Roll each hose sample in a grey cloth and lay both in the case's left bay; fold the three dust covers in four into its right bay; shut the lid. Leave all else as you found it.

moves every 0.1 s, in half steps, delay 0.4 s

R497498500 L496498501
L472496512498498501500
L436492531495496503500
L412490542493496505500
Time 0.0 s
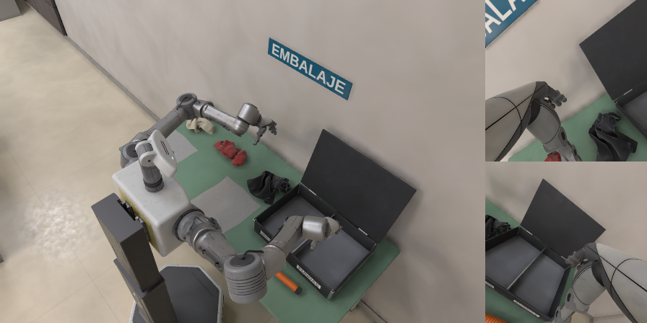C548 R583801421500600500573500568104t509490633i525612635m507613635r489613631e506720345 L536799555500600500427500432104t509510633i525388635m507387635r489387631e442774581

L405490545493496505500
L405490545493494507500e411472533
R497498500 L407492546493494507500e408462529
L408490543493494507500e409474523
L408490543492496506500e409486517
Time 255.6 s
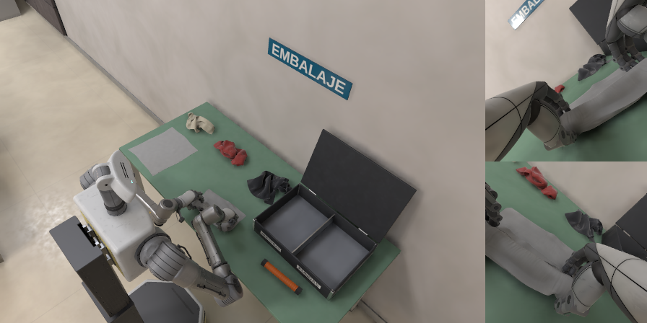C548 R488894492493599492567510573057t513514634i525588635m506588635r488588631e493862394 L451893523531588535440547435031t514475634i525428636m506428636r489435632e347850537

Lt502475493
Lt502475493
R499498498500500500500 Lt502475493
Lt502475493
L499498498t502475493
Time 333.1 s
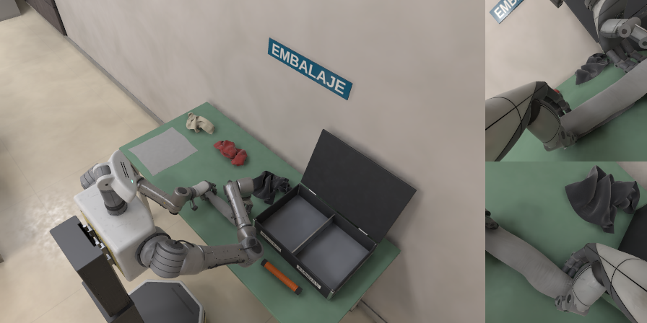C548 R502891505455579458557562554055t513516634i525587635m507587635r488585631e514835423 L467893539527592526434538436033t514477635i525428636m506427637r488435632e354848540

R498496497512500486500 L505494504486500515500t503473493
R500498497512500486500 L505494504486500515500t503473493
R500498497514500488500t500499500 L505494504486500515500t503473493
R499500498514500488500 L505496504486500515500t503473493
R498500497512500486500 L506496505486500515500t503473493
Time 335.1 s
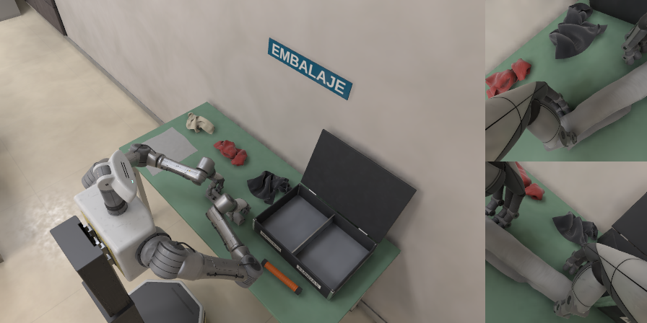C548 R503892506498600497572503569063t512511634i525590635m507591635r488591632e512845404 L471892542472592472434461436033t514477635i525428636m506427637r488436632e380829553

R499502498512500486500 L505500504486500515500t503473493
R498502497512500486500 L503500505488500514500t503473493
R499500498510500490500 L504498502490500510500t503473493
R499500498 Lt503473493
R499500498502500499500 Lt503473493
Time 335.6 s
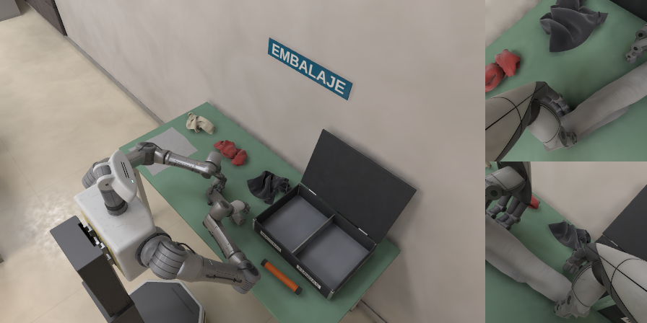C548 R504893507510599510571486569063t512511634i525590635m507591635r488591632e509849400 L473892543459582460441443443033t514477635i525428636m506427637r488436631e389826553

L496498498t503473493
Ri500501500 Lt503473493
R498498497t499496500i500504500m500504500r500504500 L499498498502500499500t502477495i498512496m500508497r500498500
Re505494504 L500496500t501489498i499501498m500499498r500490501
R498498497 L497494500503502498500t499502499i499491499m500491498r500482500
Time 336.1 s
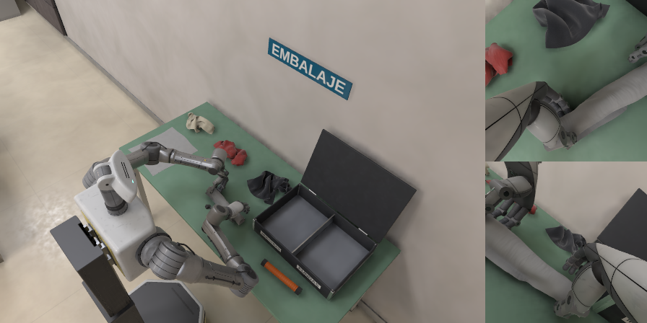C548 R504893507516597516570477568063t512511634i525590635m507591635r488591632e508850398 L473892544454577455445436447033t514477635i525428636m506427637r488436631e392826552

R497496495t500499500r501500500 L497494500505502497500t500503500m500493499r500485500
R497490495498500501500t500499500i500502500m500502500r500501500 L500488503505498497500t500499500i500499500m500500499r500496499
R498480497496500505500m500501500 L505480507507496495500t500501500i500499500m500500501r500499500
R498474497495500506500 L509476509509496491500t499504500i500496500m500497500r500496500
R498472497495500506500t500499500r500501500 L511476509509496491500t499504500i500495500r500496500
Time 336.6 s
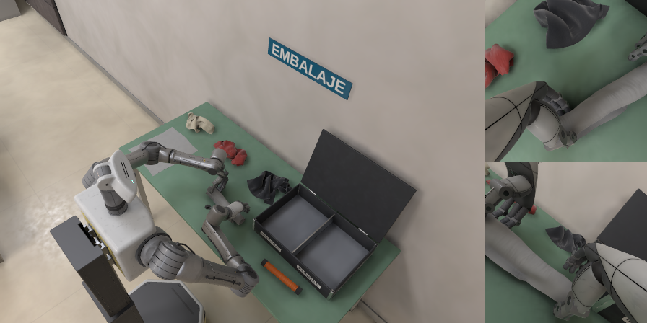C548 R504893507516597516570478568071t512507634i525594635m507594635r488595632e509850398 L473891544455578457443438446037t514476634i525423635m506422635r488423632e391826553

R496470501495500506500t500498500i500501500m500501500r500502500 L501466512510498490500i500498500m500498500r500498500e488484514
R493468505493500505500 L488450514514498485500t499503500i500497500m500497500r500497500
R490468507493502505500 L479440515517500483500t499507500i500494500m500494500r500494500
R490468507495504503500e507486527 L474438516517500483500
R486476512496502505500 L468446520514500485500
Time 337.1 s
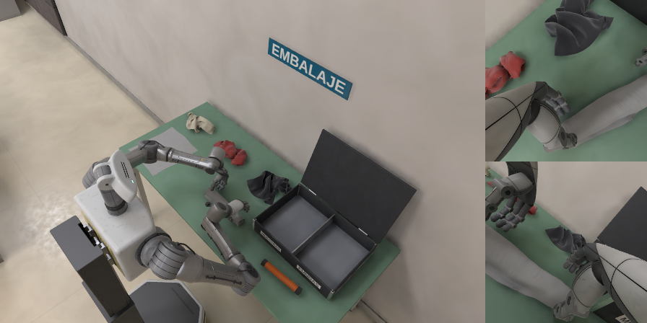C548 R503888506512599512571484568073t511506634i525596635m507595635r488596632e511847400 L475886546462584462441446440047t514480634i525417635m507418635r488417632e389823555

R478488521 L460458526514500488500
R474496526498500501500 L453464531512498489500
R472498527498500501500 L450466533510498490500
R472498527498500501500 L450464533510498490500
R474498526498500501500 L449466531510498490500
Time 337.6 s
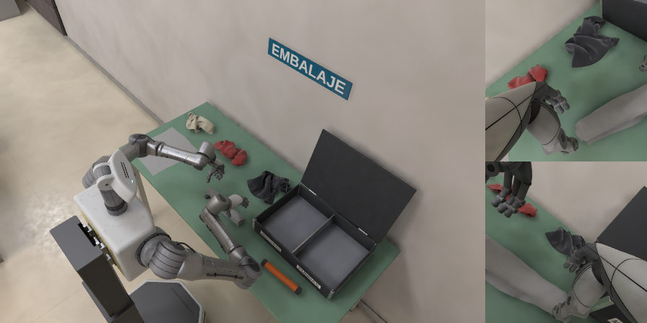C548 R500881509507600507573490568075t511505634i525596635m507596635r488597632e511845407 L469872553475594475435465433059t512487634i525412635m507412635r488411632e374818560

R475498527498500501500e487496536 L450466533510498490500
R474498526498500501500e487494536 L451464532510498490500
R474498526500500503500e485496535 L453464531510498490500
R474498526500500503500 L451466532510498490500
R481498518 L465474523510500493500
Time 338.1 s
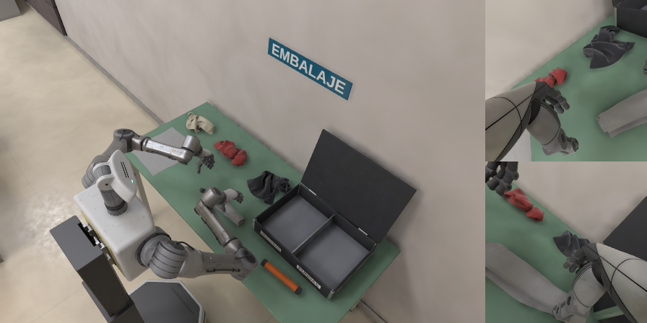C548 R493881517506600505573492568075t511505634i525596635m507596635r488597632e506846417 L456863563486598485433480428059t512487634i525412635m507412635r488411632e355813563

L485488506
L499496498500500500500
hold
L500498497
R499498498500500500500
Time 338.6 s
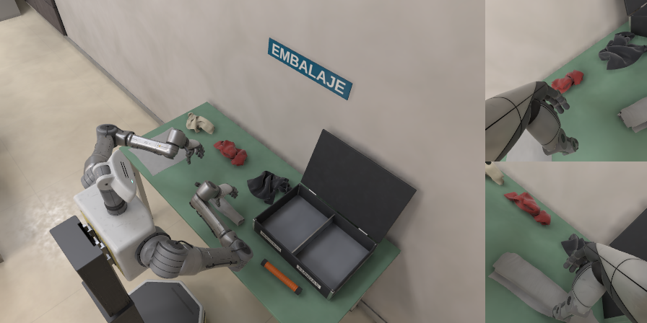C548 R486881523504600504573494568075t511505634i525596635m507596635r488597632e503846424 L445855571494600495433492426059t512487634i525412635m507412635r488411632e341807563

hold
L498498497
hold
hold
R498514494498502501500t500498500i500502500m500502500r500502500
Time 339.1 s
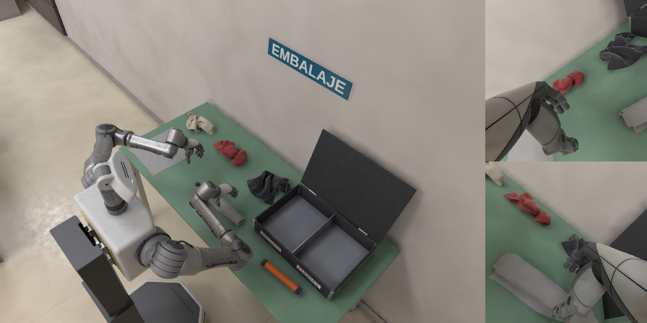C548 R486881523504600504573494568075t511505634i525596635m507596635r488597632e503845424 L445855571494600494433491426059t512487634i525412635m507412635r488411632e341807563

R497528492498502504500
R495534493498502504500m500502500
R498532494498502504500t500501500i500499500m500499500r500498500
R498526497498502504500t500502500i500498500r500498500
R499522498t500509500i499494500m500497500
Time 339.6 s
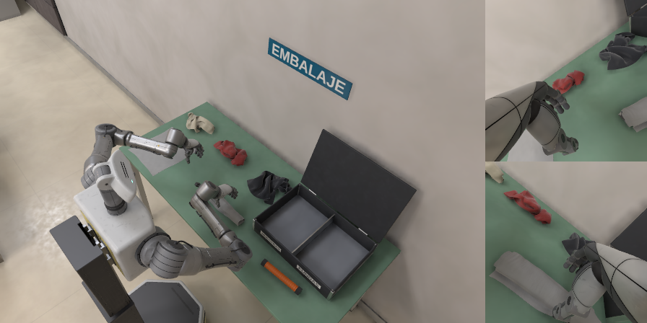C548 R486884523503600503574496568078t511504634i525598635m507598635r488599632e502847423 L445855571494600494433491426059t512487634i525412635m507412635r488411632e341807563

R500520497t500501500i500499500m500499500
R500518497500500500500i500501500
R500518497498500501500m500501500e500498503
R500518497
R500510497
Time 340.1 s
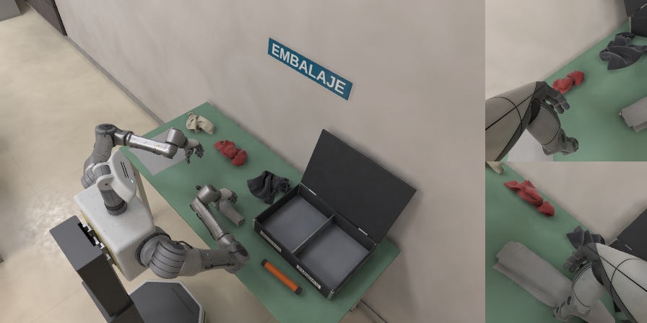C548 R486892522500600501575499566070t512509634i525594635m507596635r488597632e499849422 L445855571494600494433491426059t512487634i525412635m507412635r488411632e341807563

hold
hold
hold
hold
Rt500502500i500496500m500496500r500497500
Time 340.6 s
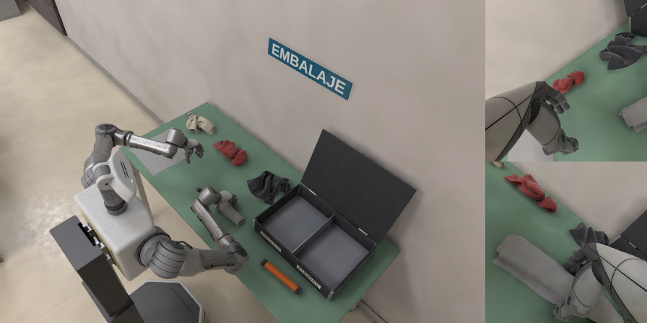C548 R486896522500600500575500567075t511506634i525597635m507597635r488597632e499849422 L445855571494600494433491426059t512487634i525412635m507412635r488411632e341807562

Rt501505500i500493500m500493500r500494500
Rt501509500i500490500m500490500r500491500
Rt502510500i500489500m500489500r500489500
Rt502510500i500489500m500489500r500489500
Rt502510500i500489500m500489500r500489500
Rt502510500i500489500m500489500r500489500
Rt502509500i500488500m500489500r500488500
Rt502510500i500489500m500489500r500488500
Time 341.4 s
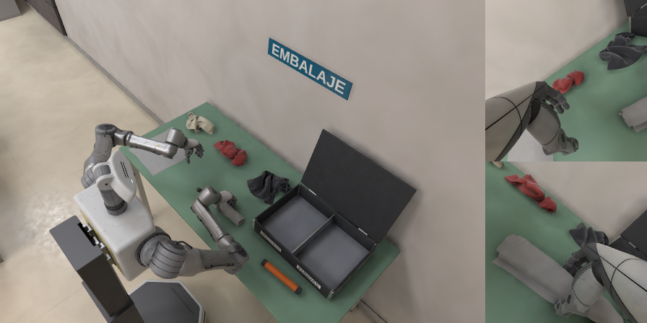C548 R486896522500600500575500566051t513516634i525583635m507583635r488585632e499849422 L445855571494600494433491426059t512487634i525412635m507412635r488411632e341807562

Rt502511500i500495500m500495500r500494500
Rt500500499i500494499m500494499r500495499
Rt501513497i499492498r500493499
Rt502522494i498486496m499492497r500491499
Rt503531492i498484495m499492497
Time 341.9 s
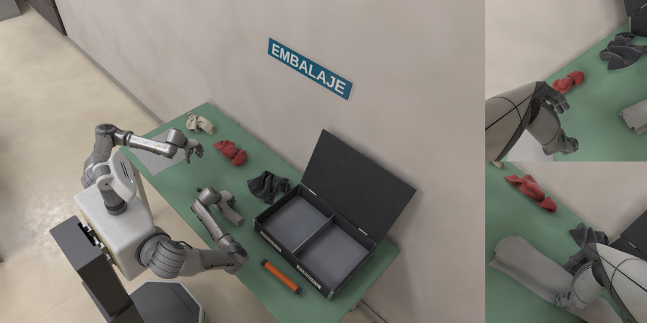C548 R486896522500600500575500566031t514523635i525570636m507570636r488570632e499849422 L445855571494600494433491426059t512487634i525412635m507412635r488411632e341807562

Rt503530492r500494498
Rt503530492r501493497
Rt503530492
Rt503529492
Rt503529492r500494498
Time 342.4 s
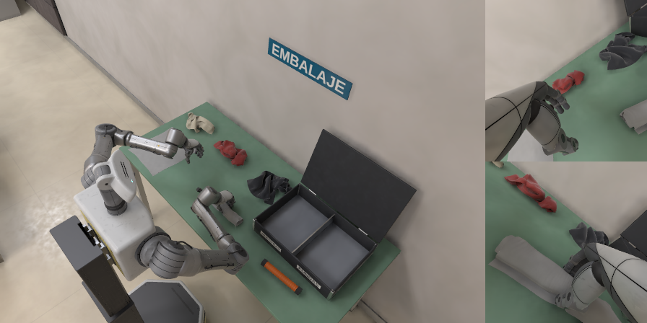C548 R486896522500600500575500567030t514523635i525568636m506568635r488567633e499850422 L445855571494600494433491426059t512487634i525412635m507412635r488411632e341807562

Rt503529492
Rt503529492
Rt503529492
Rt503529492
Rt503529492
Rt503529492
Rt503529492
Rt503529492
Rt503529492
Rt503529492
R500494497t503529492
R500486500t503529492
R500478500t503529492
R500476500t503529492
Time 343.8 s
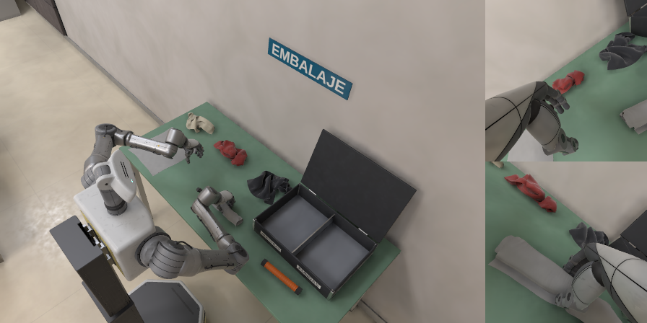C548 R486896522500600500575500566029t514523635i526568636m506568635r489567632e499850422 L445855571494600494433491426059t512487634i525412635m507412635r488411632e341807562

R503468498t503529492
R508452497t503529492
R512440496t503529492e520478511
R512436496t503529492e522474514
R520436493501500502500t503529492e525474507
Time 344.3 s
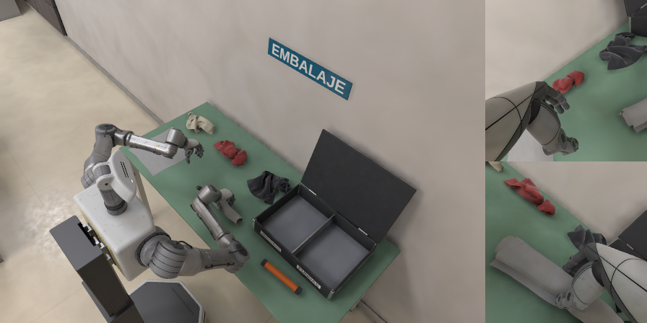C548 R486890523500600500575500567029t514523635i526568636m506568635r489567632e500848423 L445855571494600494433491426059t512487634i525412635m507412635r488411632e341807562

R536434492502498503500t503529492
R548432488503496505500t503529492
R551434486505496504500t503529492
R550432487505498504500t503529492
R548432488505498504500t503529492e536466485
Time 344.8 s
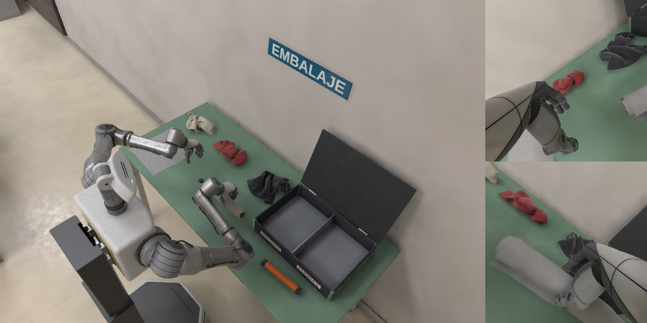C548 R492873522499600501574500567029t514523635i526568636m506568635r489567632e507842424 L445855571494600494433491427059t512487634i525412635m507412635r488411632e341807562

R548434488506496505500t503529492e537464483
R551432489506496505500t503529492 Le504496502
R556436485505496504500t503529492
R564440484506496505500t503529492 L500496497
R569444483506496508500t503529492
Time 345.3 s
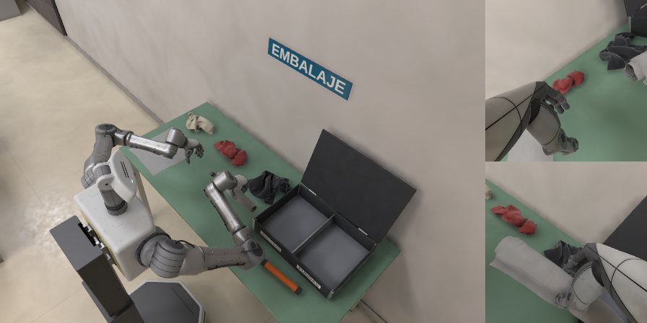C548 R505855520494600506572500569029t514523635i526568636m506568635r489567632e517834418 L445855571494600494433491426059t512487634i525412635m507412635r488411632e341807562

R571444482505498507500t503529492
R571444482506498505500t503529492
R571444482509496506500t503529492
R571444482509496506500t503529492
R571444482506498505500t503529492
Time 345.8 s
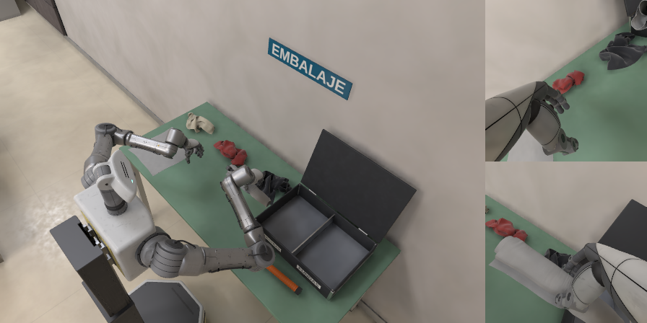C548 R523839516488599511570501572029t514523635i526568636m506568635r489568632e525825411 L445855571494600494433491426059t512487634i525412635m507412635r488411632e341806563

R554456486505498504500t503529492
R524480493t503529492
R505494497t503529492
Rt503529492
Rt503529492
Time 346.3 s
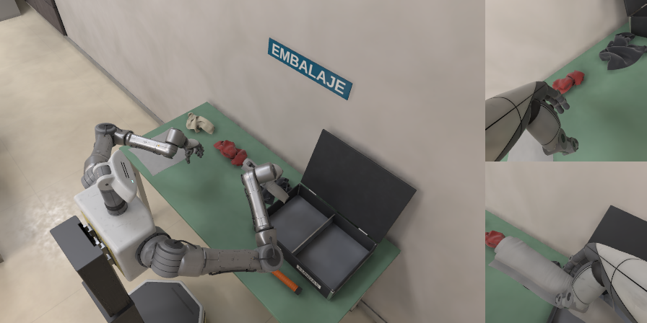C548 R541826513482597516567500574029t514523635i526568636m506568635r489568633e531816405 L445855571494600494433491426059t512487634i525412635m507412635r488411632e341806563

Rt503529492
Rt503529492
R497500495t503529492
Rt503529492
Rt503529492
Rt503529492
Rt503529492
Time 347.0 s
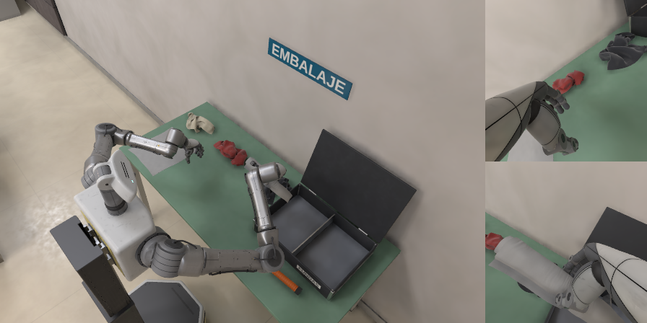C548 R542825513483597517567499574029t514523635i526568636m506568635r489568633e531816405 L445855571494600494433491426059t512487634i525412635m507412635r488411632e341806563

Rt503529492
Rt503529492
R502498496498504501500t503529492
R512506489497516500500t503529492
R520514483496526498500t503529492
R525516480496530498500t503529492
R525518480494532499500t503529492
R525518480494534499500t503529492
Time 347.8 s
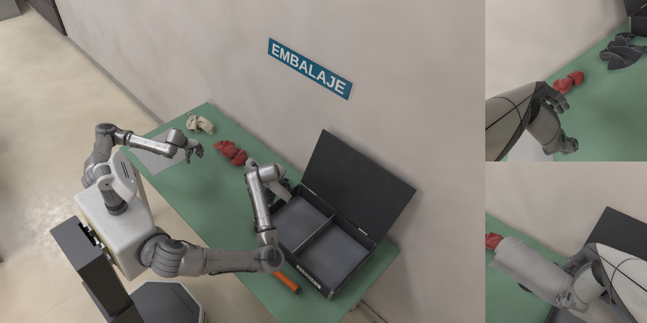C548 R542826512483597516569500572029t514523635i526568636m506568635r489568633e531816405 L445855571494600494433491426059t512487634i525412635m507412635r488411632e341806563

R525516480495532496500t503529492
R525516480495532496500t503529492e499500508
R525518480494532499500t503529492
R526516482494532499500t503529492
R525516483493532497500t503529492
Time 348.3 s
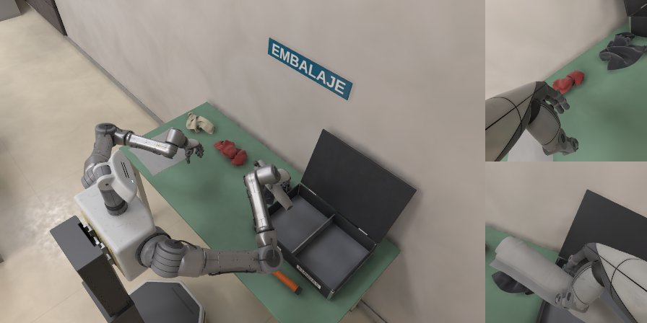C548 R550831507489598516588502548029t514523634i526568636m506568635r489568633e530819405 L445855571494600494433491426059t512487634i525412635m507412635r488411632e341806563

R523516481495532496500t503529492
R525518480495532496500t503529492
R525518480493532497500t503529492
R526518482494532499500t503529492
R525522483494532499500t503529492
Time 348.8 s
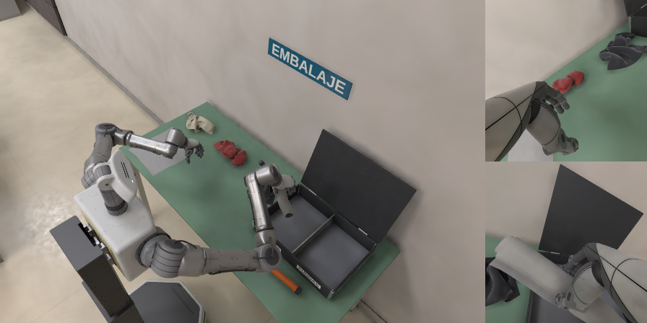C548 R557836503495599514598502519029t514523634i526568636m506568635r489567632e528820408 L445855571494600494433491426059t512487634i525412635m507412635r488411632e341806563

R523526484496530501500t503529492
R523528484496528501500t503529492
R523528484496530501500t503529492e492500520
R523528484497530500500t503529492
R523528484496530501500t503529492
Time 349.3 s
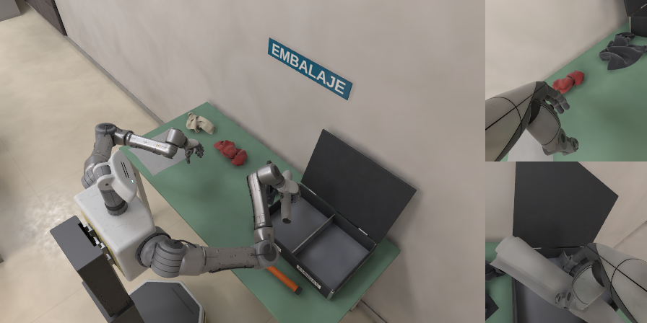C548 R565842498500600509599501489029t514523634i526568636m506568635r489567632e526822413 L445855571494600494433491426059t512487634i525412635m507412635r488411632e341806563

R523528484497528502500t503529492
R526526484497528502500t503529492
R523528484496530501500t503529493
R525528483497530500500t503529493
R523528484497530500500t503529492
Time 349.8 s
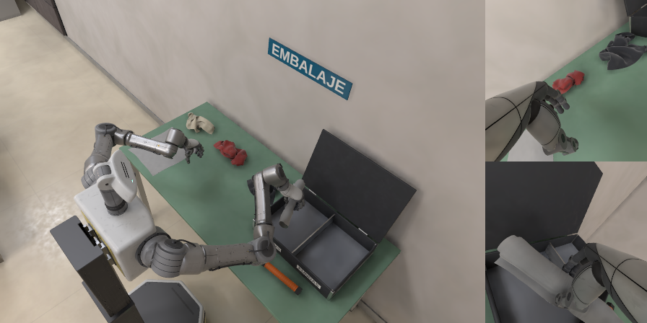C548 R571851494500600505592502461029t514523634i526568636m506568635r489566632e524823419 L445855571494600494433491426059t512487634i525412635m507412635r488411632e341806563

R525526483496530501500t503530492m500492497
R524528485496528501500t503530492
R521526485497526500500t503530492
R510514490498516501500t503530492
Rt503530492
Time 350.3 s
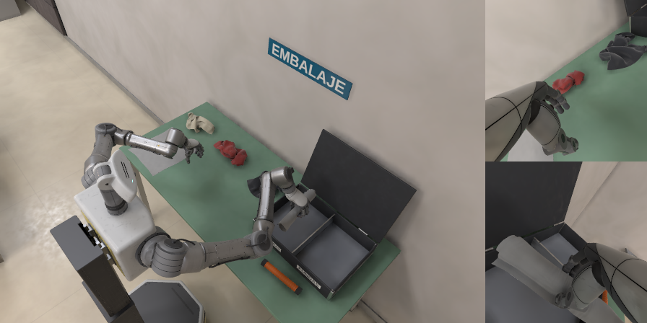C548 R578860490500600502577501437029t514523635i526568636m506568635r489566632e520822427 L445855571494600494433491426059t512487634i525412635m507412635r488411632e341806563

Rt503530492
Rt503530492
Rt503530492
Rt503530492
Rt503530492
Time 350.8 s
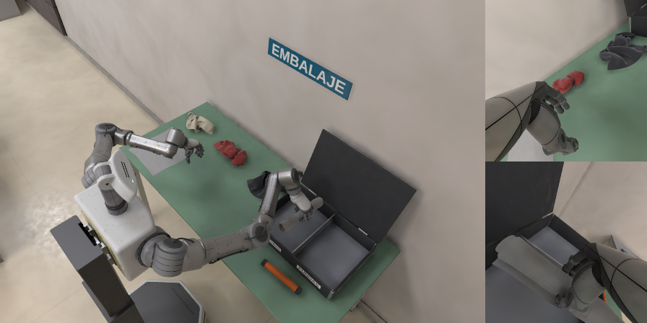C548 R582864488499600500567501426029t514523635i526568636m507568635r489566632e519820431 L445855571494600494433491426059t512487634i525412635m507412635r488411632e341806563

Rt503530492
R500510497502500499500t503530492
R502530499t503530492
R502546499t503530492
R502548499t503530492
R502550499t503530492
R500550497t503530492e486504522
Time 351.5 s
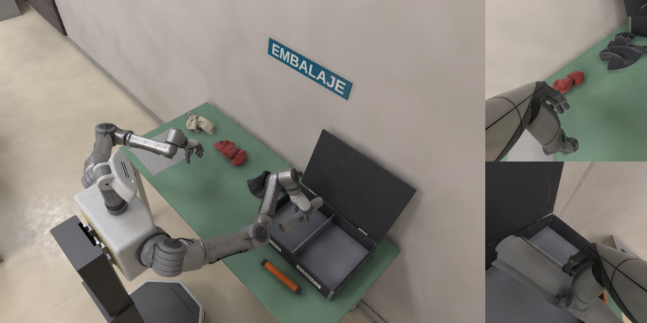C548 R582866488499600500567500426029t514523635i526568636m507568635r489566632e518821432 L445855571494600494433491426059t512487634i525412635m507412635r488411632e341806563

R499552496t503530492e485502520
R499552496t503530492e480504527
R498538497t503530492e483502524
Rt503530492
Rt503530492
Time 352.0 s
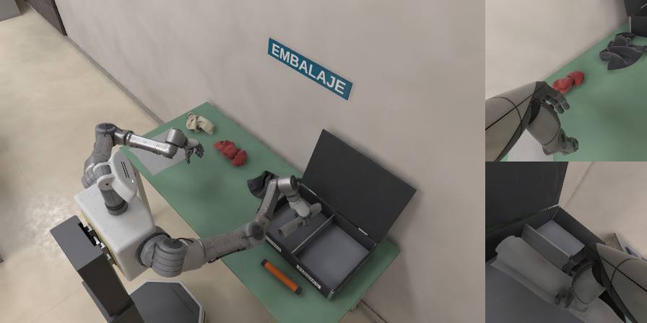C548 R583881489499600500567500426029t514523635i526568636m507568635r489566632e514824435 L445855571494600494433491426059t512487634i525412635m507412635r488411632e341806563

Rt503530492
Rt503530492
Rt503530492
Rt503530492
Rt503530492
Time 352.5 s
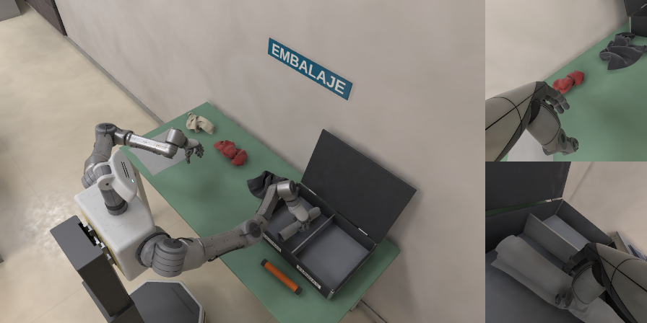C548 R583888489499600500567500426029t514523635i526568636m507568635r489566632e512824437 L445855571494600494433491426059t512487634i525412635m507412635r488411632e341806563

Rt503530492
R497496495t503530492
Rt503530492
Rt503530492
R498498497t503530492
R498502497t503530492
R497506495t503530492
R497508495t503530492
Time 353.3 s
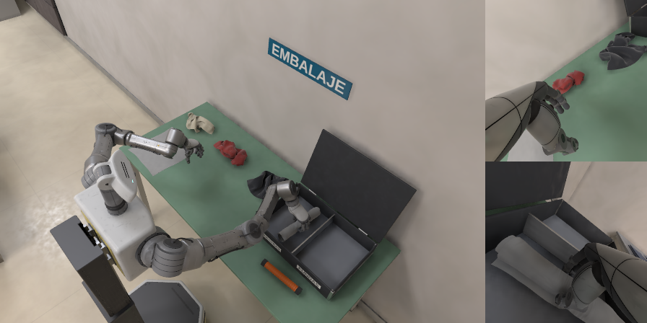C548 R583888489499600500567501426029t514523635i526568636m507568635r489566632e513825436 L445855571494600494433491426059t512487634i525412635m507412635r488411632e341806563

R498510497t503530492
R498508497t503530492
R497508495t503530492
R498508494t503530492
R498508494t503530492
